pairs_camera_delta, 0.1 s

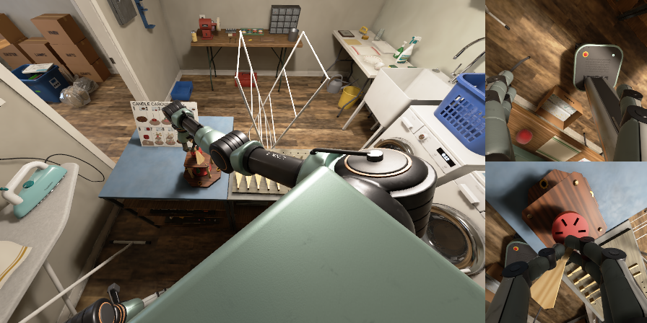R -244 -68 813, 5 51 86, 52 -75 41, 1, tips 0 -10 145, 12 6 146, -12 9 147. L -308 460 500, -4 59 81, 81 -46 37, 126, tips 0 75 145, 12 -74 147, -12 -74 147. Base. Camera 1684, 0 -57 -82

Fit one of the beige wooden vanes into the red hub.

R: position x=+0 y=+1 z=+1 grip=-1 thumb thumb_x=+0 thumb_y=+5 thumb_z=-2 index index_x=+0 index_y=-1 index_z=+0 middle middle_x=+0 middle_y=-9 middle_z=-4 | L: position x=+0 y=+0 z=+0 | base forward=+0 left=+0 turn_left=+0.0
